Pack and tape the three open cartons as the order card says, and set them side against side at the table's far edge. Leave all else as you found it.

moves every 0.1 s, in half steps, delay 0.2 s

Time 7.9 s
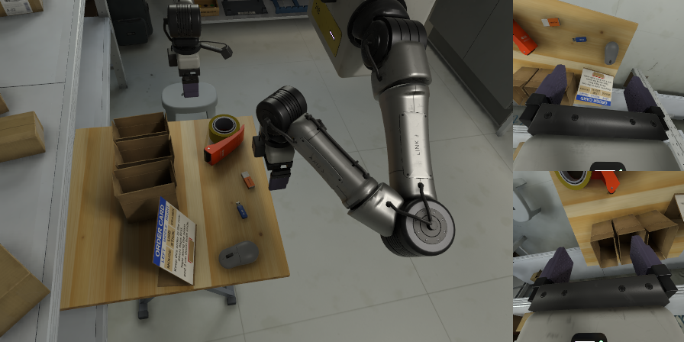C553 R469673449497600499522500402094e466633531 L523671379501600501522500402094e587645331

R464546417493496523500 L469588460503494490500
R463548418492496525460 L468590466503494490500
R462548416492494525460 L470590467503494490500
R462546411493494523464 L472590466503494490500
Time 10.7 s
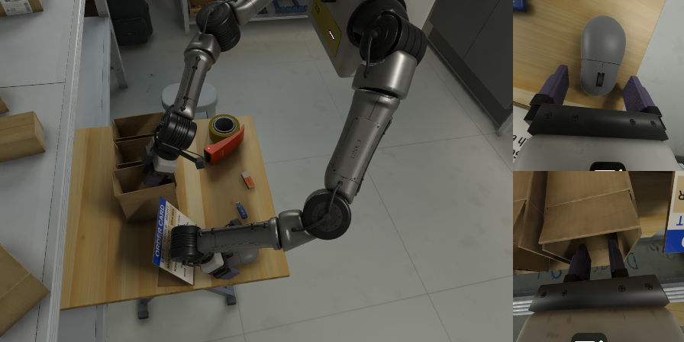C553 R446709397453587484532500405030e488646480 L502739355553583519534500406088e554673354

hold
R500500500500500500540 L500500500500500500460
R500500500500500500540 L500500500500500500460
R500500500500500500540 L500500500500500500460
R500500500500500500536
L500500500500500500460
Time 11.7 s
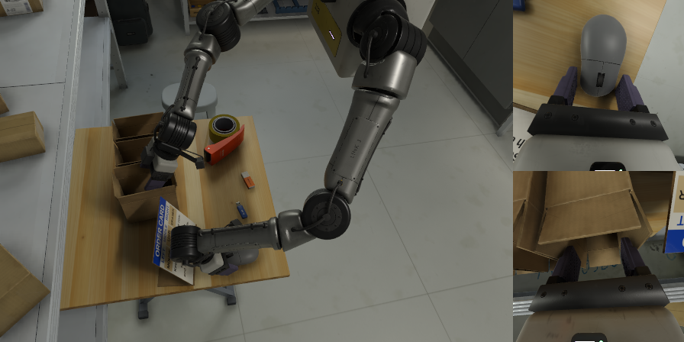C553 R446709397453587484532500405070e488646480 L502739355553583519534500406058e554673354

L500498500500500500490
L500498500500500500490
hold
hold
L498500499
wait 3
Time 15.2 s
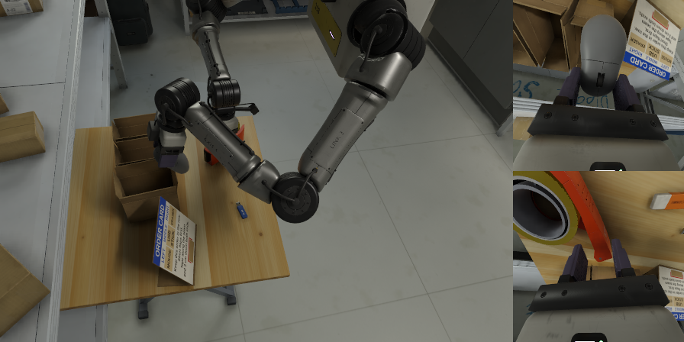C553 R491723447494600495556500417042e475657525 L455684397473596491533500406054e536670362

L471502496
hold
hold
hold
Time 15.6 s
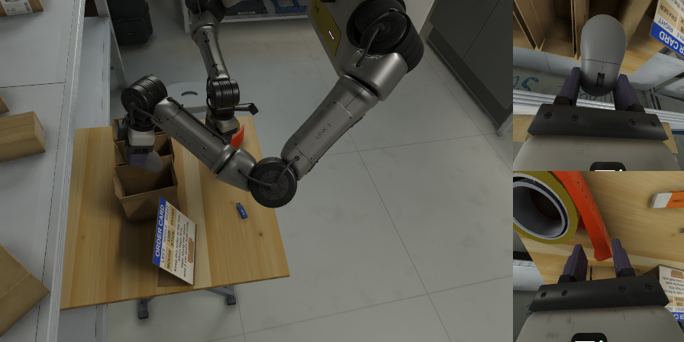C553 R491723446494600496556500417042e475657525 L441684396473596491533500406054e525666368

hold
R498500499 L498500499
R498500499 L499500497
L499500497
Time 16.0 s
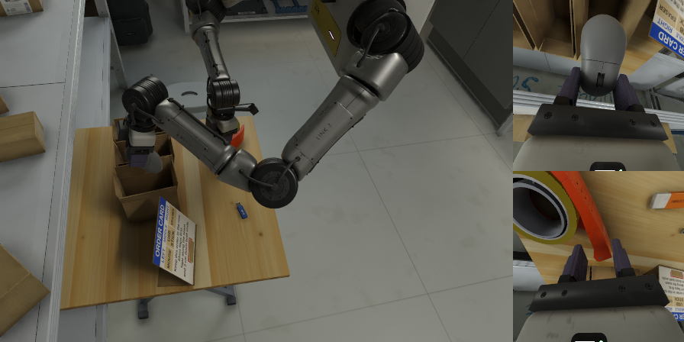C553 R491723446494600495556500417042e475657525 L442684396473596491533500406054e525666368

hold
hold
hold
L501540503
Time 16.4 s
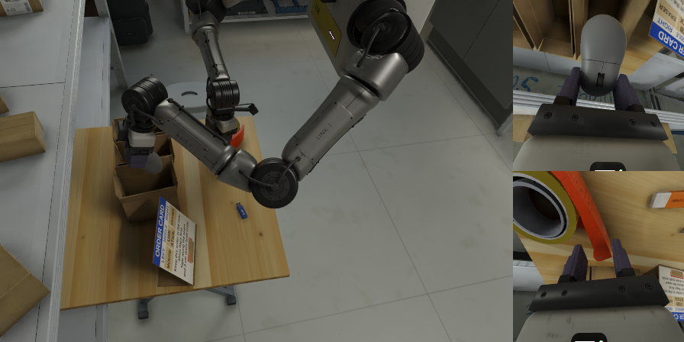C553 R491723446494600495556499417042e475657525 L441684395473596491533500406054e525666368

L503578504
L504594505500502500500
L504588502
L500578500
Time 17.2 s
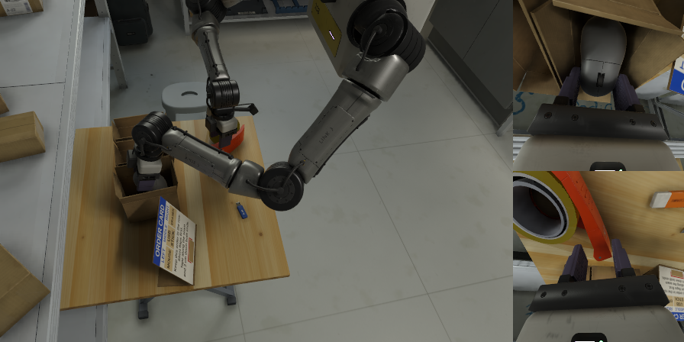C553 R491723446494600495556500417042e475657525 L442711396473596491532500405054e531674372

L500524500500500500510
L500512500500500500505
hold
hold
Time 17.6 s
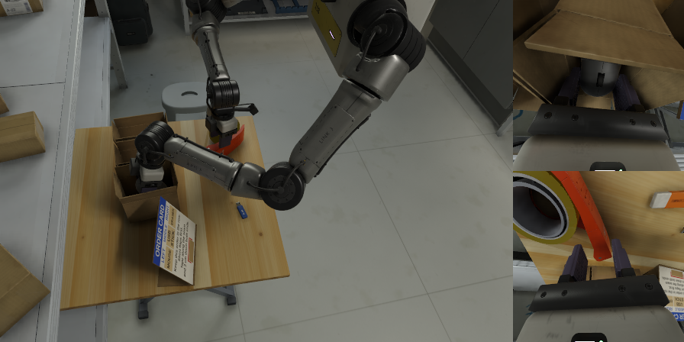C553 R491723446494600495556499417042e475657525 L442718396472596491532500405054e532676373

hold
L500500500
hold
hold
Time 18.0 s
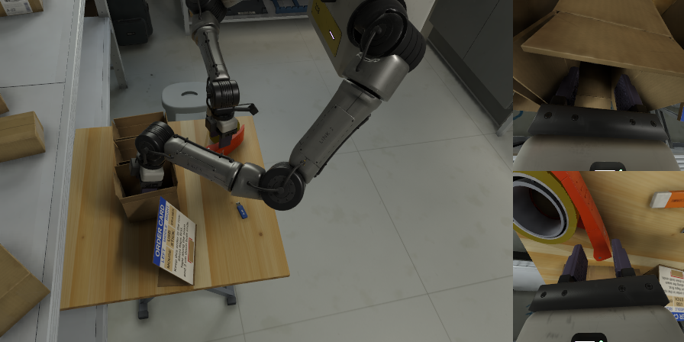C553 R491723446494600495556499417042e475657525 L442718396472596491532500405059e532676373

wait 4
L502500501
hold
hold
hold
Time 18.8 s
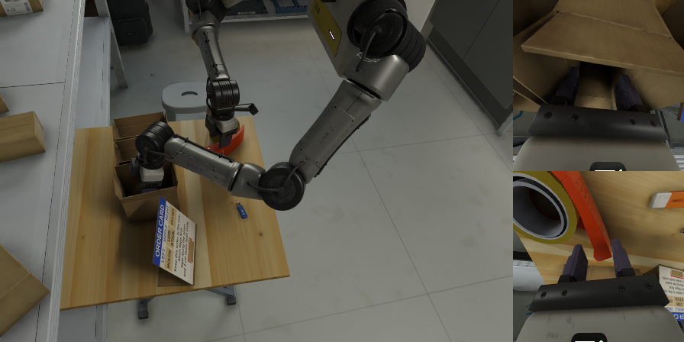C553 R491723446494600495556499417042e475657525 L442718396472596491532500405059e532676373

hold
L500472500
L500440500
L498408499
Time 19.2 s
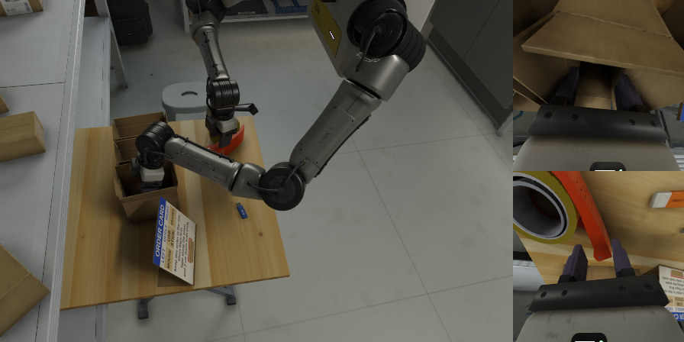C553 R491723446494600495556499417042e475657525 L442718396472596491532500405059e532676373

L507396499503496499481
L549410496513484496500
L594438492525468490500
L615462489535456484500e568518463
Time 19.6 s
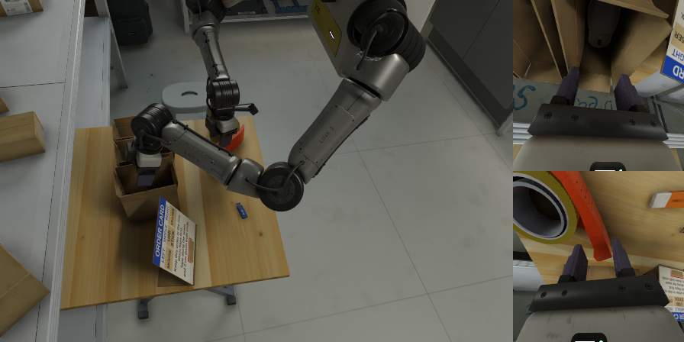C553 R490723446494600495556499417042e475657525 L443700396472596491533501406059e530672370

L610476491540450482500e572506451
L593488493541448481500e571494444
L581500496543448481500e574504461
L572514499543448481500e580522484
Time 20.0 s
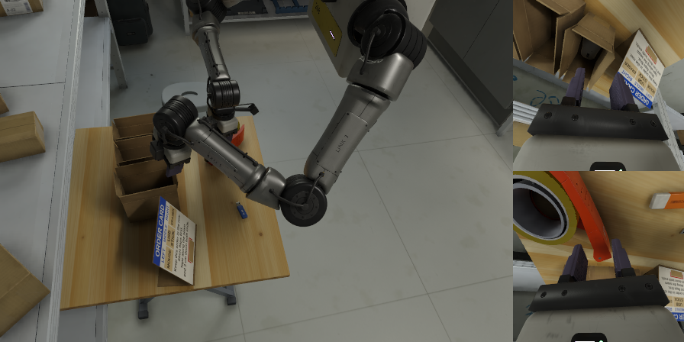C553 R491723446494600495556499417042e475657525 L464690394481598507559517421040e543674361

R503504504 L570528500544448480500
R503506504 L565538500545448482500
R500506500 L562546498542448483500
R499504497 L564558497542448483500
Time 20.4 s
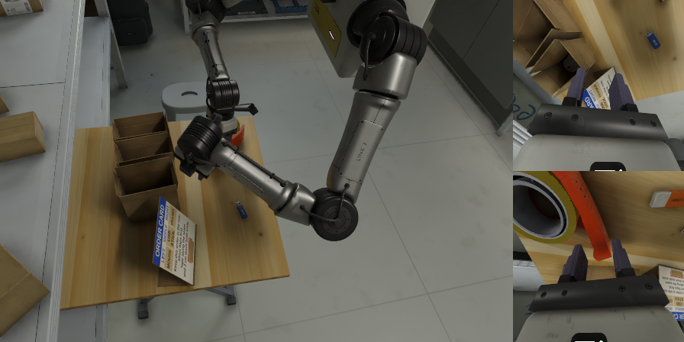C553 R491723446494600495556499417042e475657525 L480692394487594532587527458040e560677356

R500504500 L567570496542448483500
R502506501 L573582497542448483500
L576590496542448483500e617530562
R502504501 L575594493540450482500e608524570
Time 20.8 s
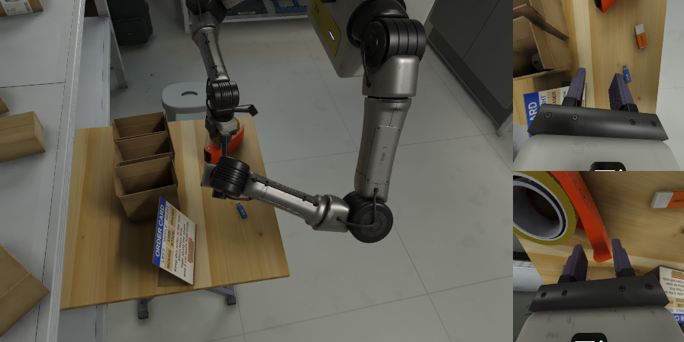C553 R490724446494600495556499417042e476657525 L494704393480581555598522503040e583685361

R499504502502500501500 L569590492535456484500
L543558495521472490500
hold
L496500498
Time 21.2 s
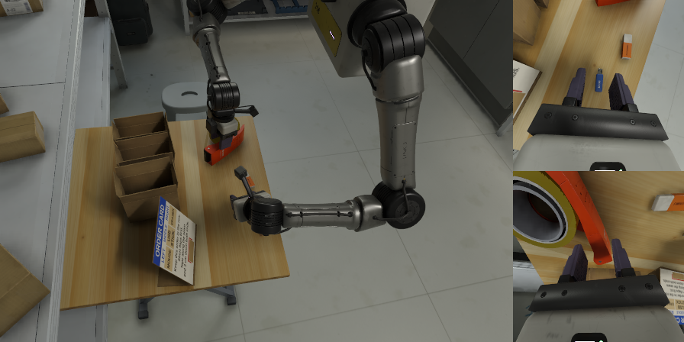C553 R491725446494600496556500417042e476658525 L510724392467566567591503542040e606690375

hold
hold
hold
R504500502 L502500501
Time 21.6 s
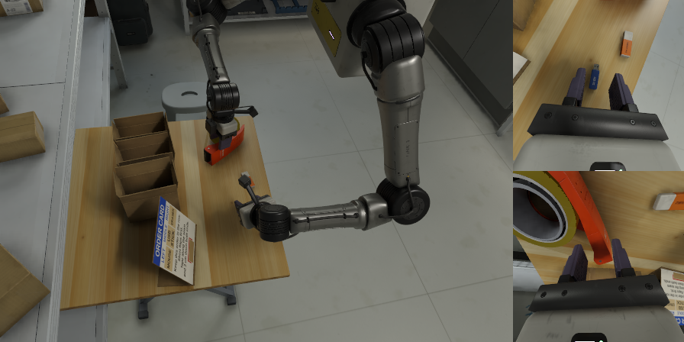C553 R490725446494600496556500417042e476658525 L512726391464565568588500547040e608690377

R504500502 L499500502502500501500
hold
L502500501500500500500
hold
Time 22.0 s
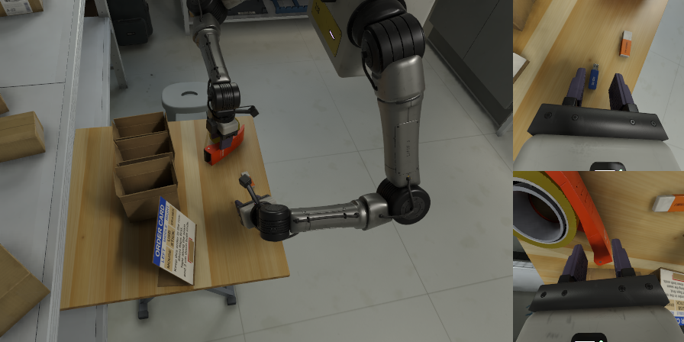C553 R491725446494600496556500417042e476658525 L512726391464564568589500546040e608690377

hold
R499526497 L495520497514506507500
R497552496500502500500 L490542497527510514500
R499558497 L493548501529508514500
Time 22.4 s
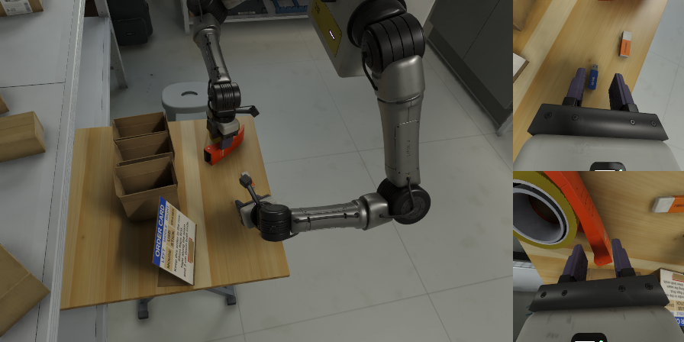C553 R491725447494600496556500417042e476658525 L512726392464564568589500546040e608690377

R502548501 L498540504525504513500
R502534501 L500530504514500507500
R500522500 L499520502
L498510499500500500500
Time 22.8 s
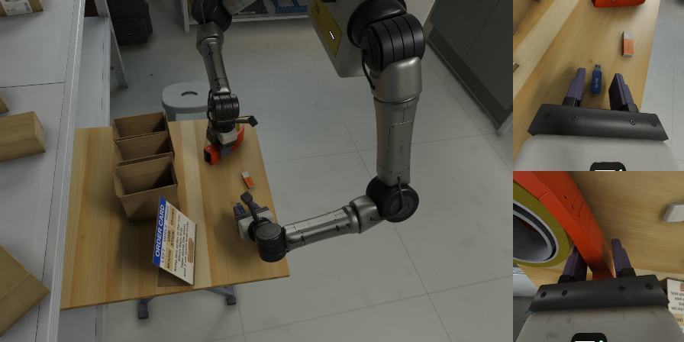C553 R491736446494600496556500417042e480663524 L511735391463546581591500542040e603694380

R500502500
L500500500
R500500500500502500460 L501500503500500500460
R500500500500502500460
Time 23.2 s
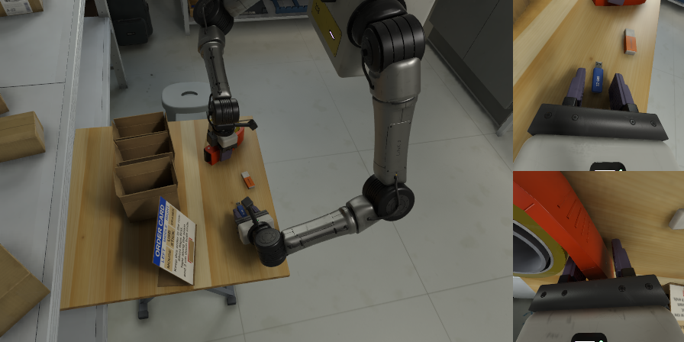C553 R491739446494600496556500417042e481665523 L511738392462544582591500542040e601694381

R500500500500500500460 L500500500
hold
R500500500500500500466
hold
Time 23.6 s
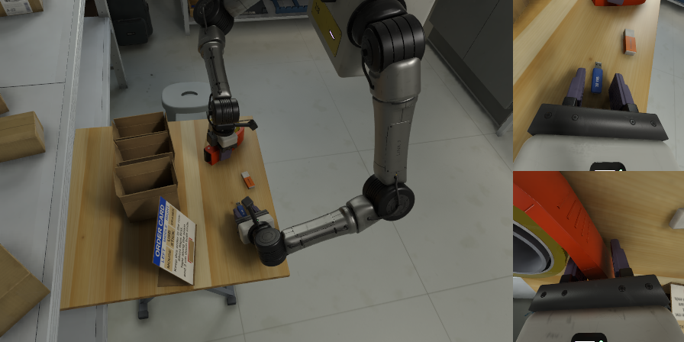C553 R491739446494600496555500417034e481665523 L511738392462544582591500542036e602694382

hold
hold
hold
hold
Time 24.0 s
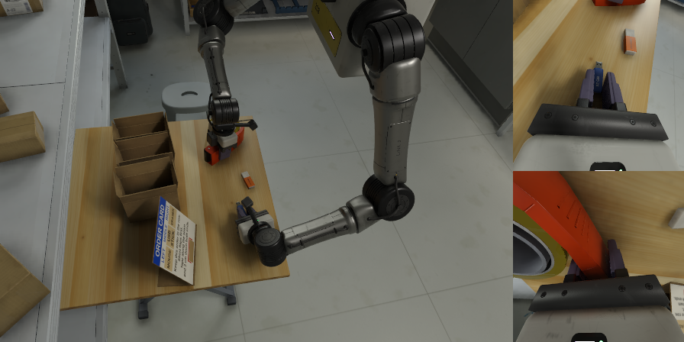C553 R491739446494600496555500416030e481665524 L511738392462544582591500542017e602694381

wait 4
R497500501 L498500499
hold
R497500501500500500500
hold
hold
R500494500496502495500 L500490500
R498488499491504491500 L500476500496500498500
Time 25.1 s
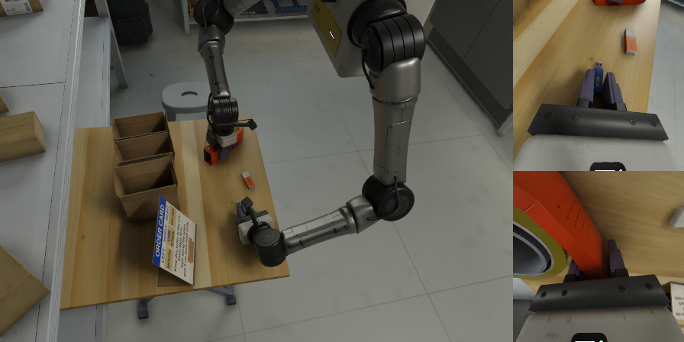C553 R491739446495600496555499416030e481665524 L511738392462544582591500542016e601694381

R497482501488504485500 L496456503479500489500
R495478502483502480500e491490536 L493436505460502482500
R494472504479500476500 L480418512454504481500e495476453
R490470506477500475500 L465408520457504483500e463484454
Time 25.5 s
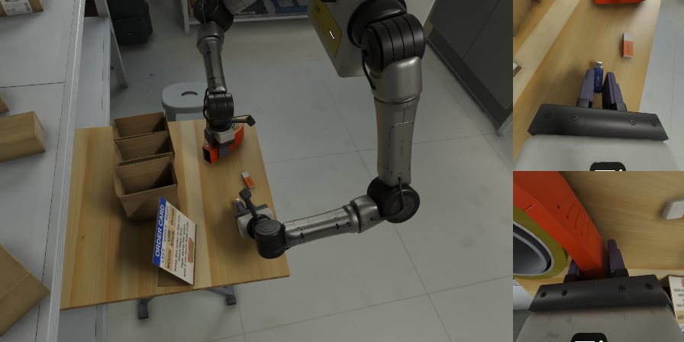C553 R491737446503599488552488416030e480665528 L510731392465555576591500542016e603693379

R489472512478500473500 L451408531464504486500e432492461
R487472512478500473500 L445416542471506487500
R487472512476500472500 L441424551474506489500
R485472512476500472500 L435432557478504491500
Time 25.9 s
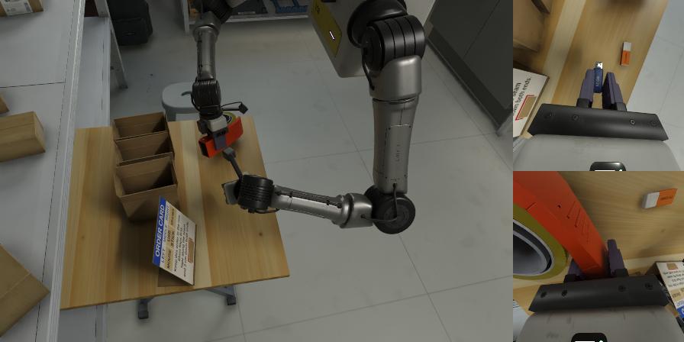C553 R489731448522593471548464420030e479663538 L502712397475579556592501538016e597689369

R484472514478500473500 L430442563479504492500
R483474516478500473500 L424450565481504493500
R480476517477500475500 L418458564483502494500e367484524
R480478517477500475500 L414466559483502494500e368470521
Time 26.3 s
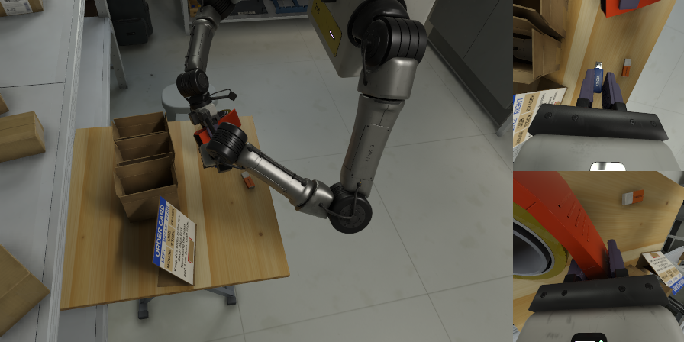C553 R486725450540580455538441428030e481664547 L488698410483589542594501535016e572689369

R480478517476500472500 L405474546483502494500e375464530
R482478518476500472500 L397482535485502495500
R492474521481506472500 L391490521485502495500
R504470522483514471500 L389496506487502495500
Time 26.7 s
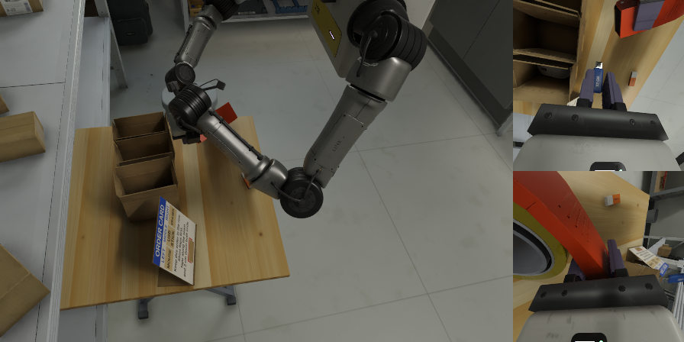C553 R481720454554561442524423441030e485668553 L468691421489594531594501533016e543684374

R511468522486518470500 L389500493487502495500
R512470520488518471500 L396502488487502495500
R505480512494510481500 L434502489
L476502494
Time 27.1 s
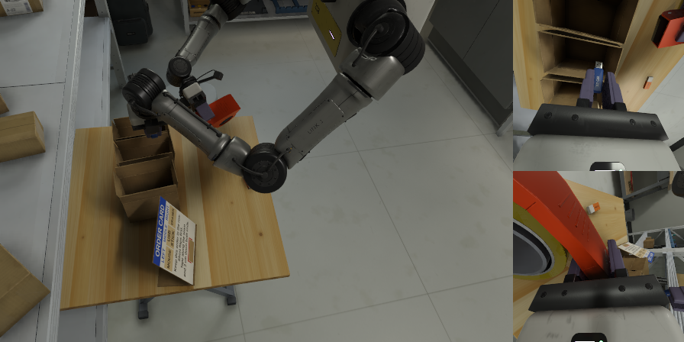C553 R482714458558543431504414450030e491671560 L447690423493597522595500532016e521674384

R501498498500500500500
hold
hold
R496500503501500498500
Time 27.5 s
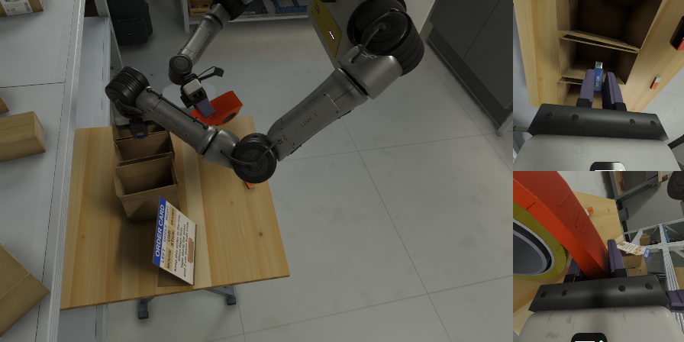C553 R483712460558536427495412453030e493672563 L438691421494598518595500532016e515669387

hold
hold
L498500499
hold
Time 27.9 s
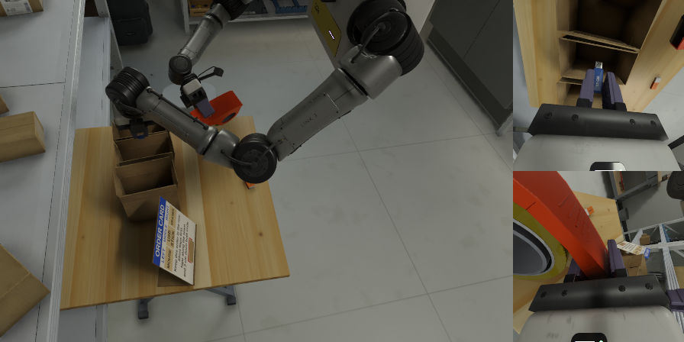C553 R482712460558536427495412453030e493673563 L438691421494598519595500531016e515669387

hold
hold
hold
R506486510500510487500 L503528499485500495500
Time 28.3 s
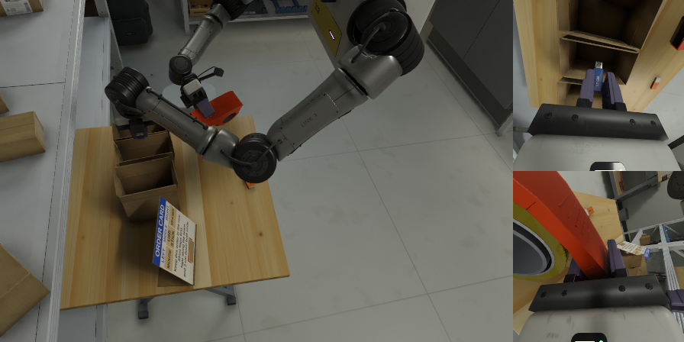C553 R483712460558536427495412453030e493673563 L438691421494598519595500532016e515669387

R512474520501522476500e519496543 L503554499469500491500
R515472528504526471500e521494551 L503566504465500489500
R512474529506524471500e522492549 L500570504469500491500
R511474523507524472500e521490547 L498576499480500495500
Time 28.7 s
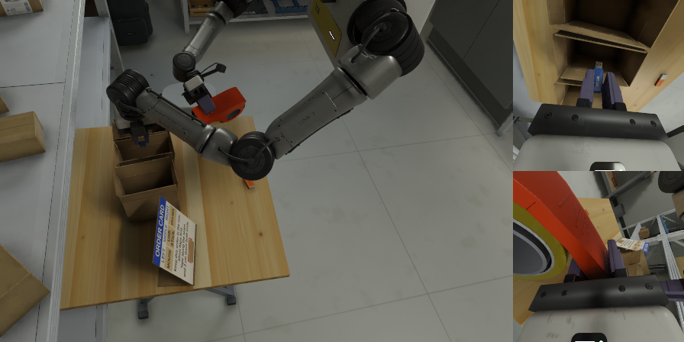C553 R484708462554530421480414454030e495672567 L439698421498600504595500531016e514669389

R510476521509524473500e518484545 L499578497
R510480521512524472500 L502576496
R511482523514522471500 L502564501
R511484523514520471500 L501544503
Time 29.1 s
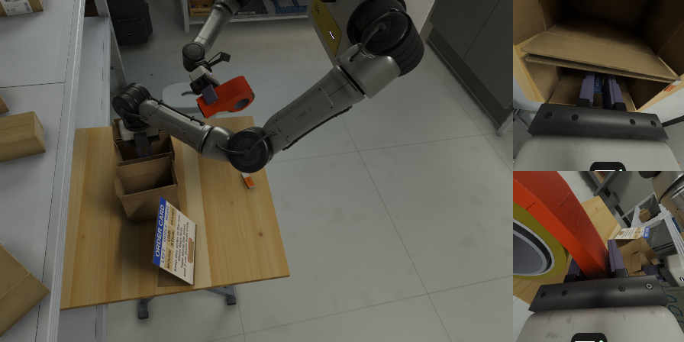C553 R486704467545525414457422455030e499670578 L438713421502600493595500532016e513670394

R509484522514518473500 L497524501502500501513
R504490513508512484500 L499510497
L501504498500500500500
R501500498499500497500
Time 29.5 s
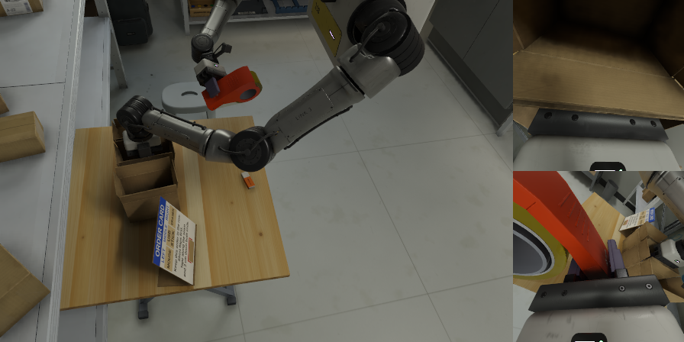C553 R489700472536526411436438456030e502665586 L439723421502600493595500531016e514672396

hold
hold
hold
hold
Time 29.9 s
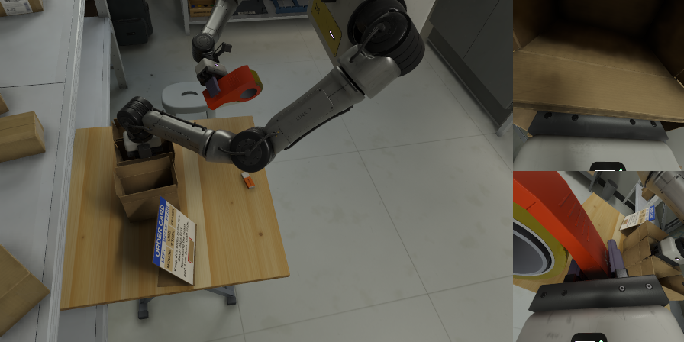C553 R489700472535526410433440457030e502665586 L439724421502600493595500531029e514672396

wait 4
L500498500
hold
hold
hold
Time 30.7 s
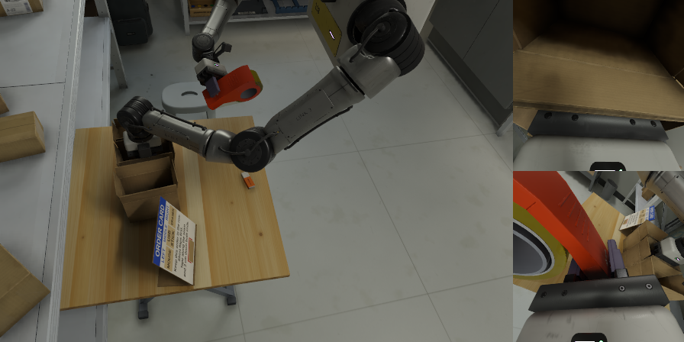C553 R489700472535526410433439456030e502665586 L439723421502600493595500531029e514672396

R501494512505508485500 L500464500e495490484
R503488521511516474500 L498426499
R504488527512518468500 L498400499506500501500
R503490529510516467500 L506396501512500504514
R502490528508514466500 L547416497513498505500
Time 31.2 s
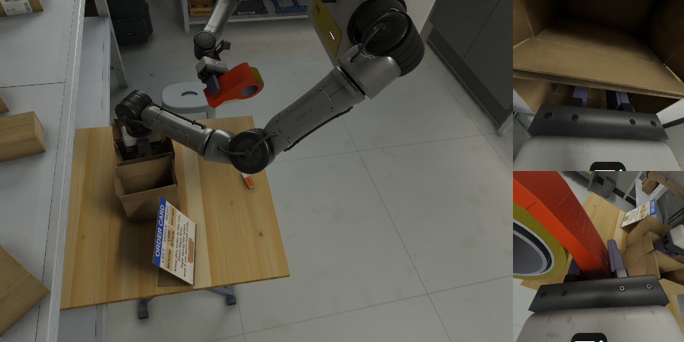C553 R489699474532526409426448458030e503663589 L439716421502600493595500532029e514671394

R503492526506514465500 L590446494517496506500e566536441
R504494527506514465500 L615472494525496508500e593552435
R503494526506512465500 L620488494530494511500
R497496528505512464500 L616504496536492514500
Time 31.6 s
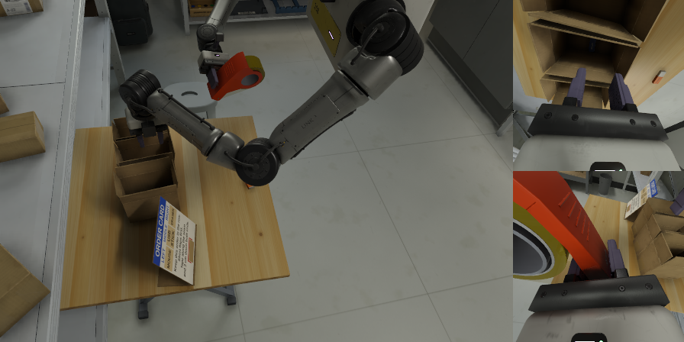C553 R489697481528525407411471465030e505659595 L448697421498600503594501533043e520673384

R494496529503512463500 L615514498539492515500
R494498529503510463500e525502517 L615528498541494516500
R495498527501510462500e533512515 L614540497541494516500
R495500527501510462500e536514514 L607552496539492515500
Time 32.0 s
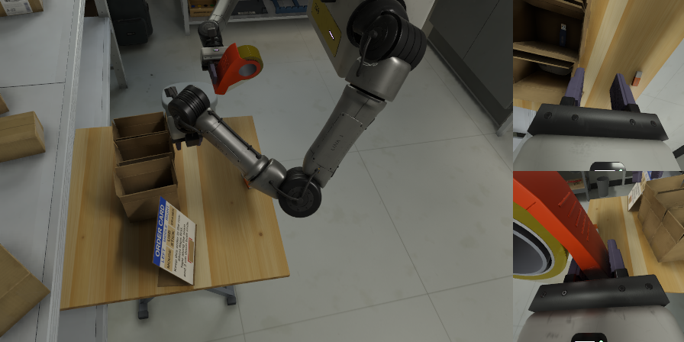C553 R489696487525521406404497474030e509656600 L473697420486595528593503538043e547685374

R493500528500510464500e534512513 L598560496536492514500
R490502529500510464500e535514511 L591570497532494512500
R489502530500510464500e536514509 L587576497528496512500
R487502529501510462500e535516506 L583582495528494512500
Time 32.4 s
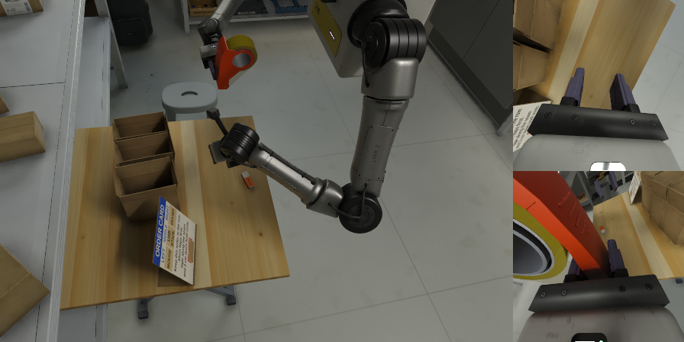C553 R488696492523515404405524481030e516659602 L496707419473581552590502543043e583691370

R489502526499510466500e530514506 L574578495524494510500
R495502515499506479500e519508503 L545550496515496505500
R495500504e506502501
R494498499 L496500500
